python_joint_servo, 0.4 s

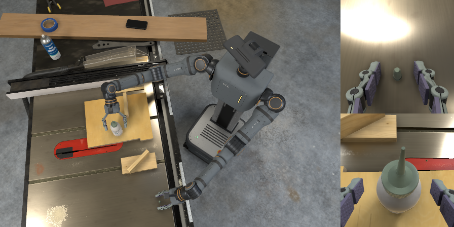R joints 38 50 71 82 -87 -52, 620 -433 95, 53 52 -67, 70 -72 0, 95. L joints 62 -10 37 24 -61 -40, 788 -1 22, 54 -50 -68, -68 -73 0, 50. Torso joints 616. Camera 885 128 1460, -34 -24 -91, -58 81 0
right.servo_j([0.663, 0.879, 1.238, 1.431, -1.518, -0.915])
right.gripper.move(0.095)
left.servo_j([1.086, -0.179, 0.641, 0.412, -1.062, -0.695])
left.gripper.move(0.050)
torso.move(0.616)

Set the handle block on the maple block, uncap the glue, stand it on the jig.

right.servo_j([0.656, 0.912, 1.252, 1.464, -1.523, -0.906])
left.servo_j([1.035, -0.175, 0.761, 0.398, -1.130, -0.674])
